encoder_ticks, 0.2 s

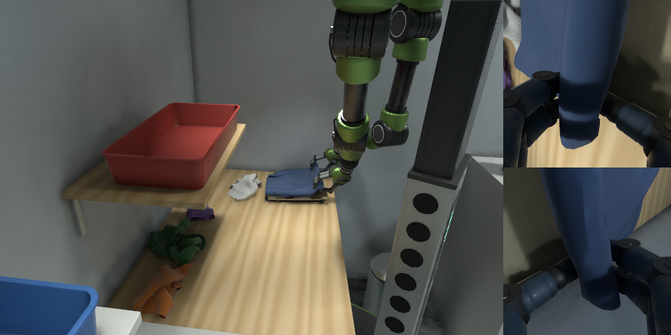R joints 38 -3 80 9 -70 -70, 468 -386 69, 69 34 -64, 54 35 77, 3, tips 0 -8 141, 12 12 145, -12 12 145. L joints -72 26 41 -13 -63 104, 357 -214 70, 72 29 -63, -54 -34 -77, 3, tips 0 7 140, 12 -14 146, -12 -13 145. Torso joints 775. Base. Camera -228 1027 806, 55 -71 -43, -79 -61 0
2485,2019,2954,2147,1249,1247,3,0,-8,141,12,12,145,-12,12,145,1227,2342,2513,1902,1327,3233,3,0,7,140,12,-14,146,-12,-13,145,775,0,0,2048

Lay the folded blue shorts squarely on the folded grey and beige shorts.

2490,2017,2955,2147,1249,1243,0,0,13,129,12,-9,135,-12,-8,136,1223,2343,2509,1902,1330,3236,0,0,-14,128,12,9,135,-12,9,135,775,0,0,2048
